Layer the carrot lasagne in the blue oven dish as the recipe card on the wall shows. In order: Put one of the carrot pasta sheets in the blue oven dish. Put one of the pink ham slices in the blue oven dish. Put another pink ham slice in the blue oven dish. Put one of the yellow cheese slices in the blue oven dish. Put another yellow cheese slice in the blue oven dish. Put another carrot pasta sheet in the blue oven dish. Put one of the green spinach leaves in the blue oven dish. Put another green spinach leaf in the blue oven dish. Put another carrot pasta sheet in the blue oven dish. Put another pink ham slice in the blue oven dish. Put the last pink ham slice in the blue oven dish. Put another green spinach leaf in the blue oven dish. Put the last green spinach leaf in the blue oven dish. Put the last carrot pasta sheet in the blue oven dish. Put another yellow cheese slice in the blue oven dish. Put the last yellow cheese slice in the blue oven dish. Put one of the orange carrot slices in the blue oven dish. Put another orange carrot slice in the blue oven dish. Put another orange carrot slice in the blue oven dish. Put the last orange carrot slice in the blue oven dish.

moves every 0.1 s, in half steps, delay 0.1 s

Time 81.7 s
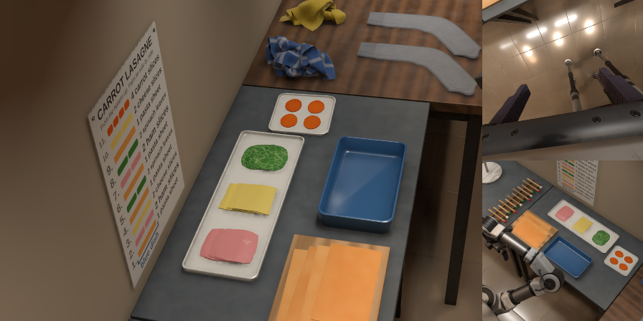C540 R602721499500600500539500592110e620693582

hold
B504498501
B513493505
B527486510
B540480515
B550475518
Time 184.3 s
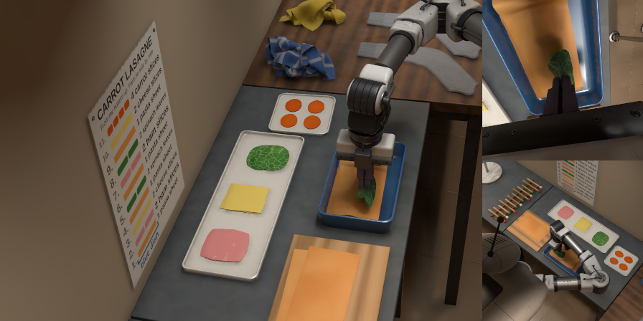C540 R543777553500600500596500471003e592718627

R461516511
R457516511
R465518510
R485522506
R506524499
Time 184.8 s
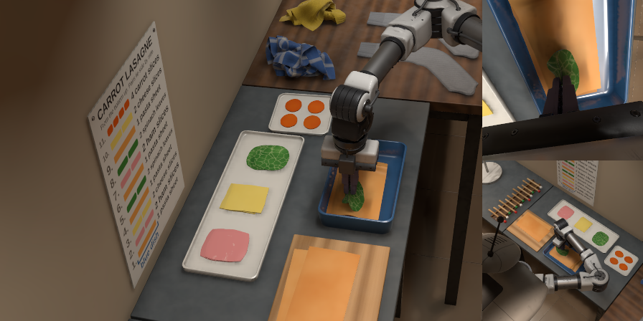C540 R534782556500600500596500471003e589720625

R519524494
R523522493
R514522496
R504520500500500500532
R496514500
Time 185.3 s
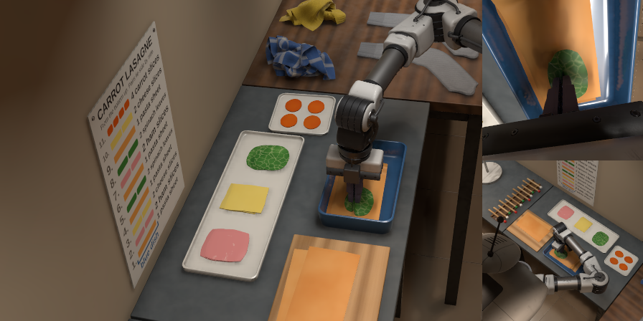C540 R538788555500600500596500471003e590722626

R498506500
hold
hold
hold
hold
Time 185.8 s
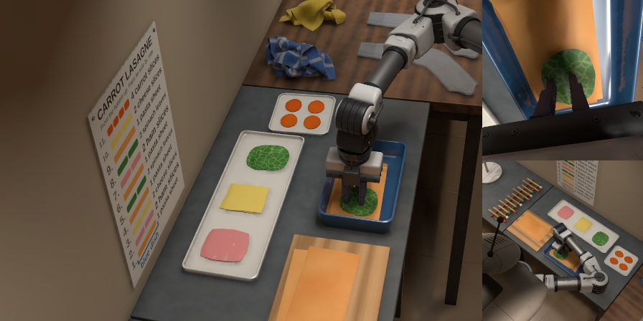C540 R537789555500600500596500471034e590723626

hold
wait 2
R500476500
R498448502500500500496e500480502
R489434509
R478440521
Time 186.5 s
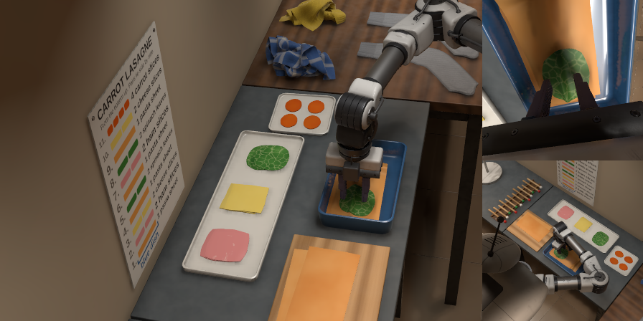C540 R537782555500600500596500472035e591719626

R456460539
R438482558500498498500
R428496569
R424498571
R422500574
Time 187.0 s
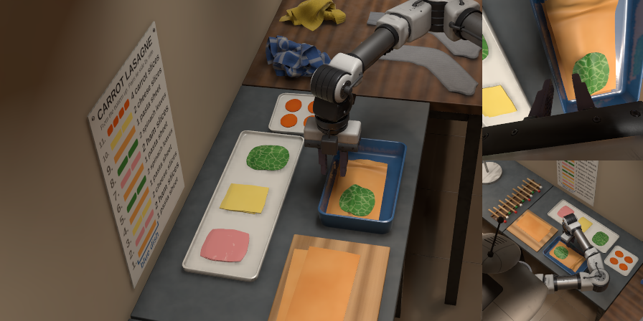C540 R525775566501600500596499472030e590716626

R422500574500498500500
R422500574e476502487
R422500574e472508483
R422500574e467506480
R424500570500498500500e463496476
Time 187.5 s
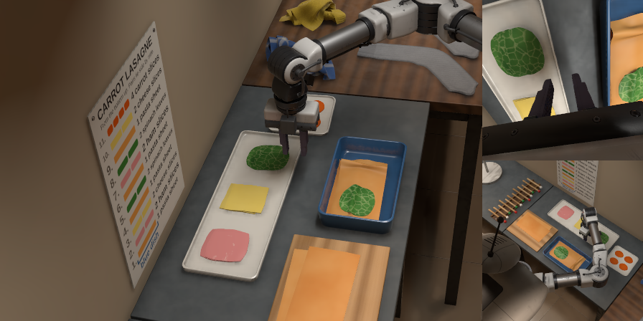C540 R503775588501600500596499473030e584716623

R435502562e463494476
R447500549e471498479
R469498528
hold
hold
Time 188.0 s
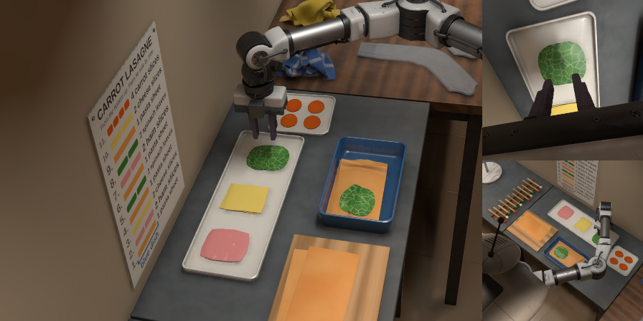C540 R490774600501600500597499474030e577715618

hold
R504526500500498500500
R506550499500496500500
R506566499500494500500
R504562500
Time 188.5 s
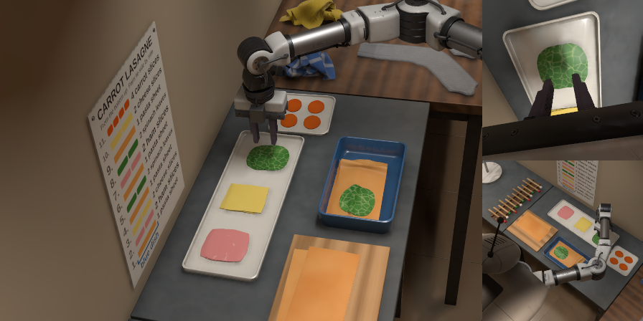C540 R491779600500600500597500475030e578718618

R504550500
R502536500
R500518500
R500506500500498500500
hold
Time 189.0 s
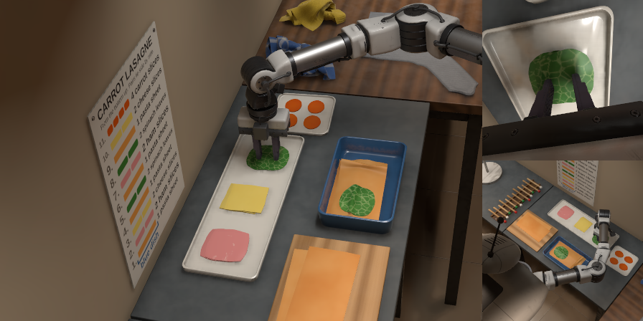C540 R491790600500600500597500477030e578723618

hold
hold
R500506500500500500490
R500506498500500500490
R500504498500500498490
hold
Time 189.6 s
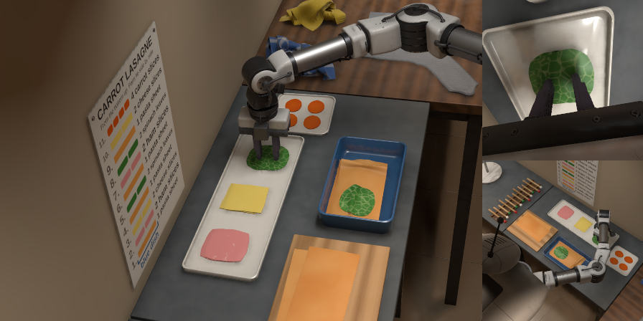C540 R491790600499600500597501478022e578723619

R502506500500500498490
R502506500500500500490
R502504500500500500495
R502504500500500498495
hold
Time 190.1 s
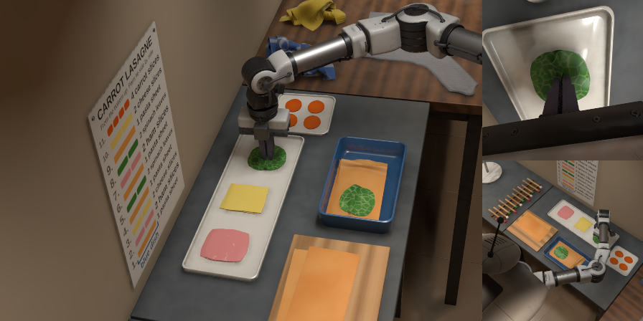C540 R491790600499600500597501478003e578723618

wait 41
R500504500
R500502500
R500498500
hold
hold
hold
R506476499
R514450496
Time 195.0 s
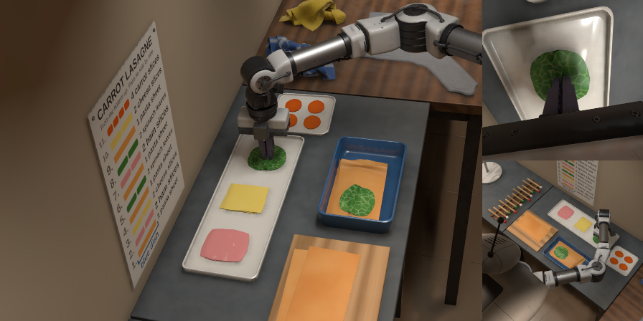C540 R491790600500600500597500478003e578723618

R529424492500502502500
R543416487
R564428478500502500500
R579452470500504498500e556482534
R592476465e562494533
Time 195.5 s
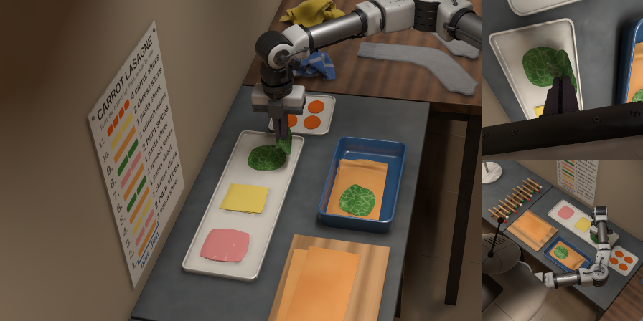C540 R503772596500600500597500476003e585714624

R596490460500504500500e566500532
R600498458e566502528
R600502458498502500500
R598504460498504498500
R598508460
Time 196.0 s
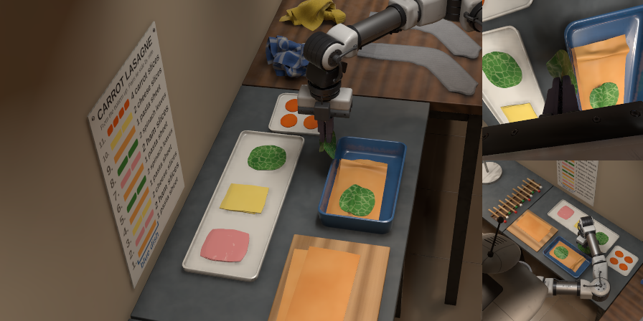C540 R528770585499600500596501474003e602713631

R592516463500502498500
R583522466500502500500
R563520474
R544516483
R523508491
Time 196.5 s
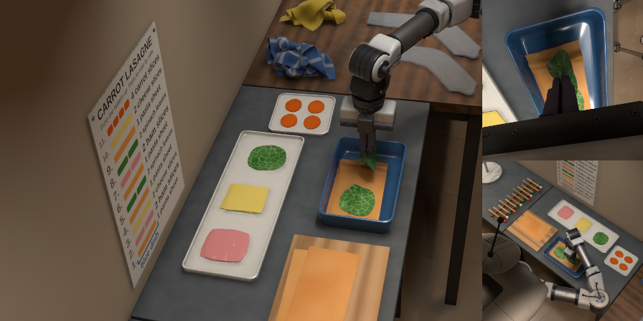C540 R548774577499600500596501472003e615715635

hold
hold
hold
R496512500
R490522501e494520499
R472526503
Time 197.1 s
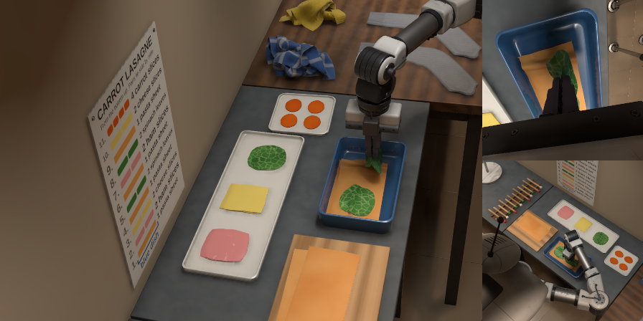C540 R550776576500600500596500472003e617715635

R459520509500502500500
R455520511
R463522510
R484524504
R506524497
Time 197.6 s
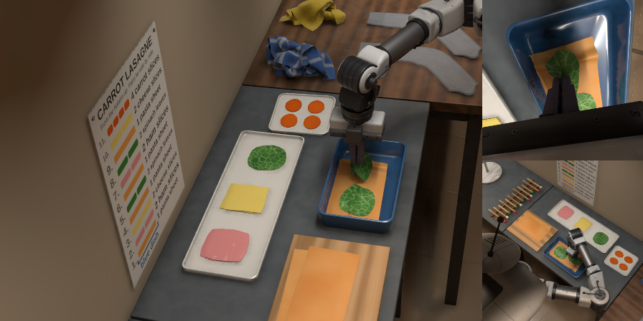C540 R541781578500600500596500471003e611719633

R517522494
R519520494
R512522497
R502526500500500500532
R498518500
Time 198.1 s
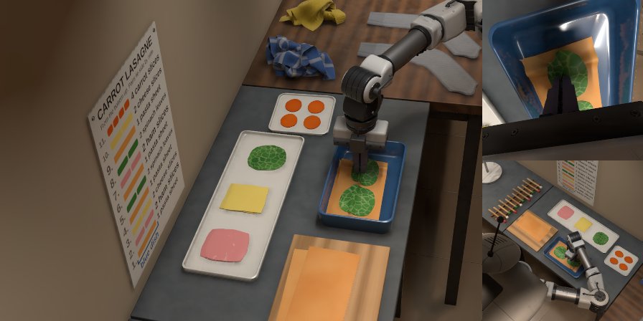C540 R544788577500600500596500471003e612722634

hold
hold
hold
hold
hold
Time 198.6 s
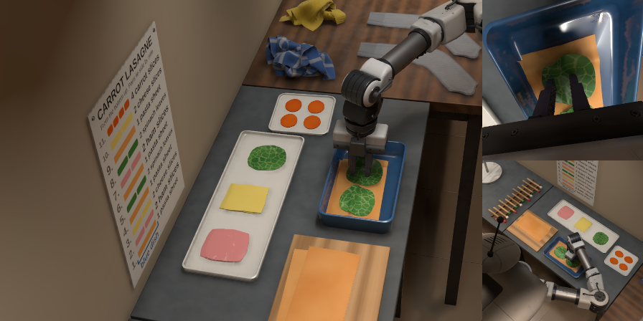C540 R543789577500600500596500471030e612723634

hold
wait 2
R500478502500496498500
R498452500500490498497
R495438493500478500500
R496440480500468500500e484474498
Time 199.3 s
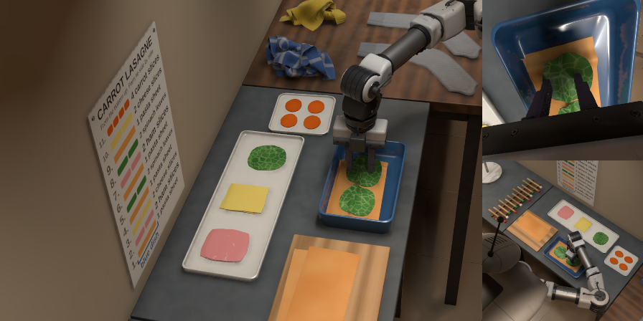C540 R543783577500600500597500476035e611718634

R492456463500462500500
R486474447500462500500
R482486438500462500500
R482492436500462500500
R482494436498462498500
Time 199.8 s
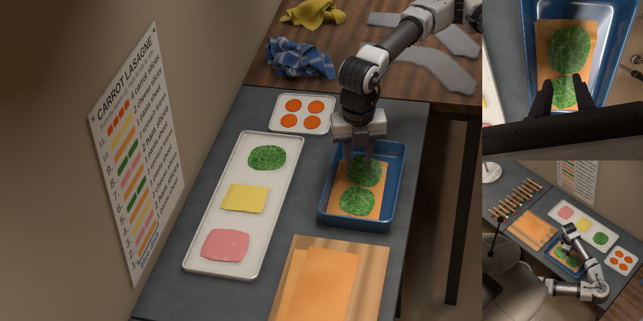C540 R540774566500600500600500509031e599715630

R482496436498462498500
R484494435500462500500
R484494435500462500500
R482494436500462500500
R482496436498462500500e443506462
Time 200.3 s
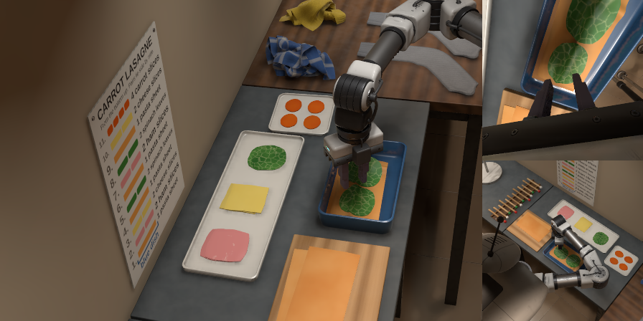C540 R536773551500600500592500539031e586714624

R484496435498460500500e445506460
R484496435500460500500e445500458
R484494435500462500500e446494456
R484494435500462500500e448496454
R483494438500462500500e452498453
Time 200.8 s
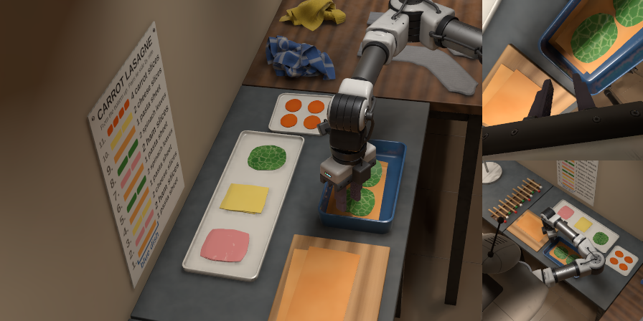C540 R531772534500600500573500568031e572714614

R484496437500462500500e454500453
R484494435498462500500e456500449
R484494435498462500500e458500449
R485494439500464500500
R485496445500468500500
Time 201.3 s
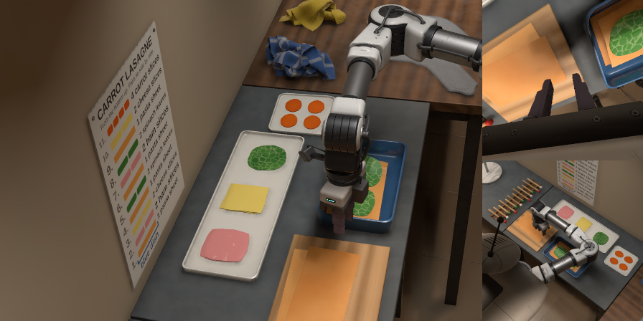C540 R527770518500600500546500589031e559713601

R492498465500480500500
hold
hold
R500500502500500500500
hold
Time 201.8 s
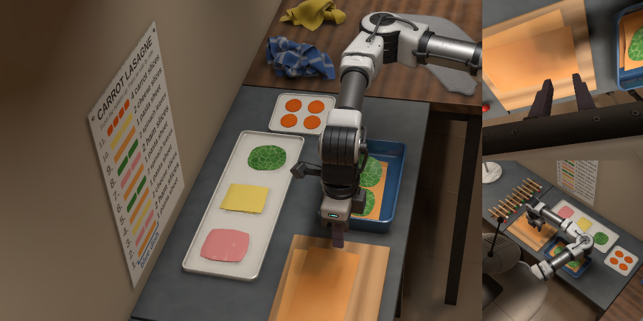C540 R525770511500600500532500595031e555713594

R498504500
R488528503
R479556509
R481576508
R485576506
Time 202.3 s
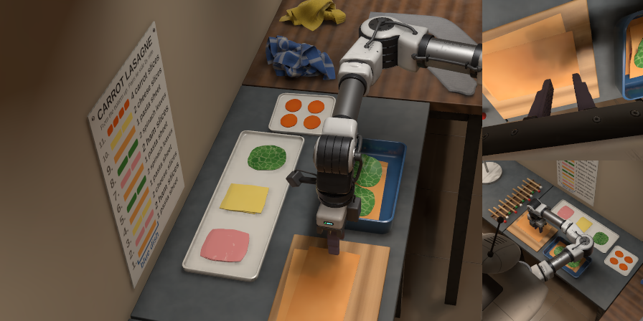C540 R522777512500600500532500595031e555715594

R492562503500498500500
R496542500
R500522500
hold
hold
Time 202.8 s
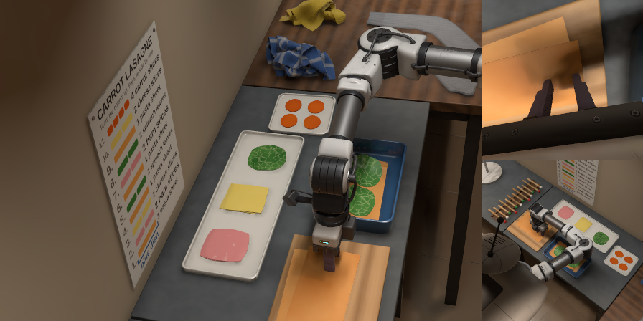C540 R521788512500600500531500595031e555721594

hold
R500506500500500500490
R500504500500500500490
R500504500502500500490
hold
R502504502502502500490
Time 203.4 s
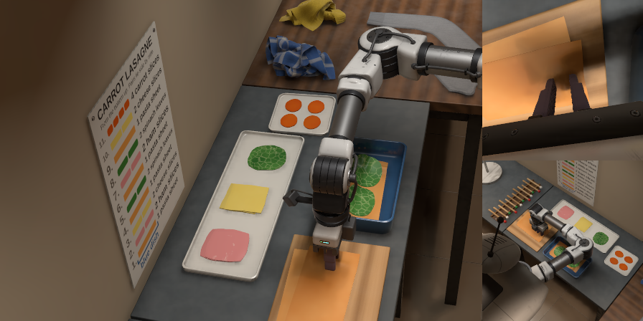C540 R521788512500600500531501595022e555721594

R502504502500502500490
R500504502500500498494
R500504502502500498494
R500504502502500500500
hold
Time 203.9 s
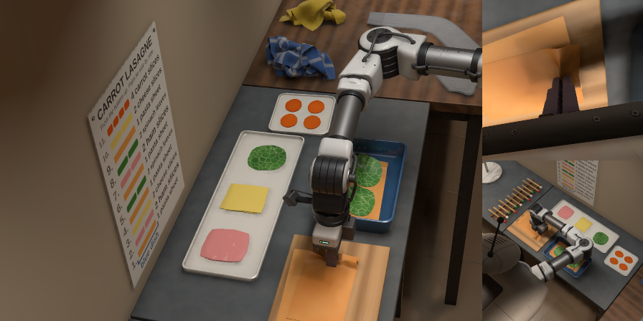C540 R521788512500600500532500595004e555721594

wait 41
R500502502
R500498502
hold
hold
hold
R500472500e500496500
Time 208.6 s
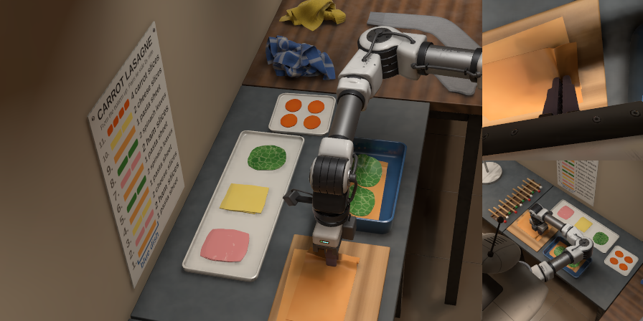C540 R521788512500600500532500595003e555721594

R500444500e500478504
R500414500e498462500
R500398500e498450502
R498390498
R500390500
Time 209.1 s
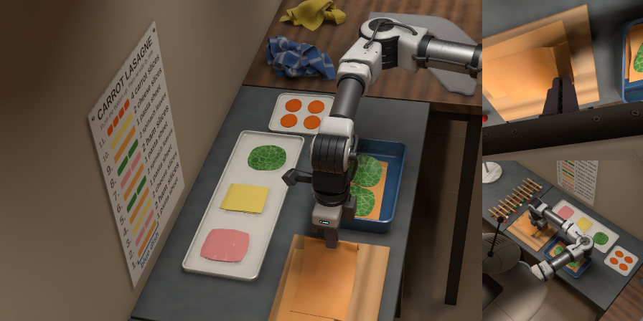C540 R521772512500600500532500595003e555714594

R503390506
R506394519
R515410543498500498500
R526430563498498498500e549444553
R534456585e564452567
